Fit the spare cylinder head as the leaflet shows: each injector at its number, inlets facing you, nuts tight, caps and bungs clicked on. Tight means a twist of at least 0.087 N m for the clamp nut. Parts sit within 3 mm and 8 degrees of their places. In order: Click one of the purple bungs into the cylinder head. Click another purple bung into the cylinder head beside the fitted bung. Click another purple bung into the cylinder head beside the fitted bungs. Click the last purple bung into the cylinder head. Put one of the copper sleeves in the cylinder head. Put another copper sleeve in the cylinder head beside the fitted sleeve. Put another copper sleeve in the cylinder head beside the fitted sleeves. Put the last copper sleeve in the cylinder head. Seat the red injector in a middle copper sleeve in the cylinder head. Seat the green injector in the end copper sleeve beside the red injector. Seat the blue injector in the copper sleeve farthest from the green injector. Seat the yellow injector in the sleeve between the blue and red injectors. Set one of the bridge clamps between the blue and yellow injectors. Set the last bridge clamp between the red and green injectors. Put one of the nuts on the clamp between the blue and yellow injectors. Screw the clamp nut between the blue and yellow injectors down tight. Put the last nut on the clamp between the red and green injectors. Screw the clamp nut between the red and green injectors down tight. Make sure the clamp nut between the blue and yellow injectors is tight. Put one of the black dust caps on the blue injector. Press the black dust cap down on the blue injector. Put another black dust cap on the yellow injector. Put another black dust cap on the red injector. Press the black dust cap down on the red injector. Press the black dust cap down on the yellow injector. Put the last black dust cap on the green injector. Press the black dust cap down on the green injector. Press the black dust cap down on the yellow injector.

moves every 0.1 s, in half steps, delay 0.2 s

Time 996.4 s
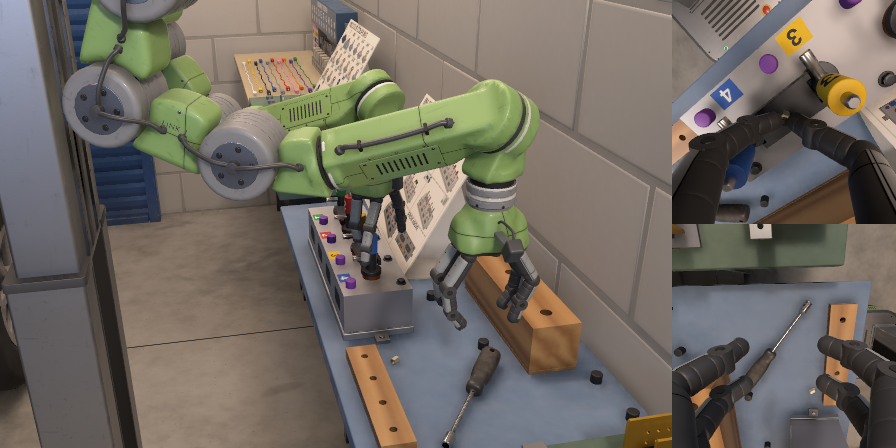C524 R546622453500600500402500482055t518464646i518535646m482536646r482464646e471571465 L516637539500600500546500589005t518510647i518490647m482426647r482574647e444590562

L488502490500600500500t501496498i500504498
L484500491500604500500t501494497i500506497
L482500494500606498500t500493497i500508497
L481500496500606498500t500492497i500510497
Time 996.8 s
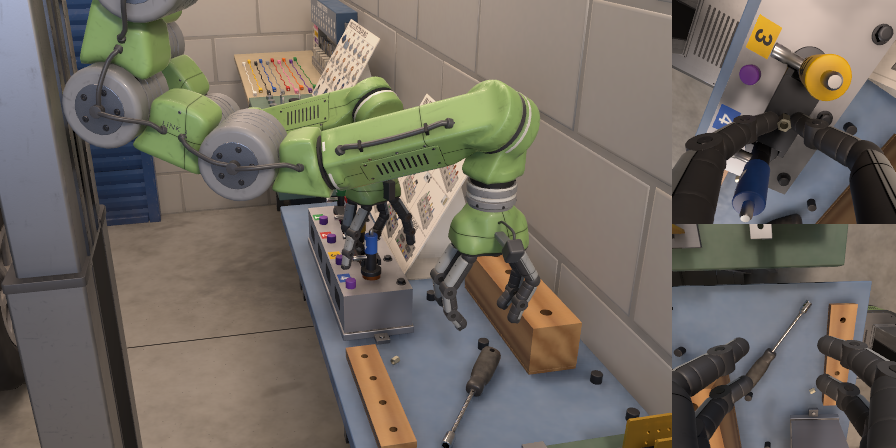C524 R546622453500600500402500482055t518464646i518535646m482536646r482464646e471571465 L514639537500600500589500545007t519511647i518488647m482426647r482574647e442589562

L482500500500604500500t499491497i500511497
L482500504500604500500i500513496
L483500508498604500500t498490497
L485498507498596500500
